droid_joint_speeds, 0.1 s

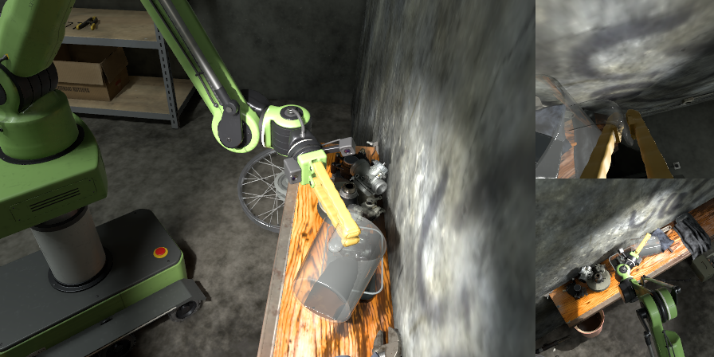R joints 55 39 149 -83 54 2, 338 -774 239, -32 -94 -9, -11 -5 99, 5. Torso joints 70. Camera -10 -1048 691, 46 62 -63, 81 -59 0

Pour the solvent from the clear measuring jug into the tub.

[-0.07, 0.06, 0.03, -0.22, 0.07, -0.04, 1.00, 0.000]
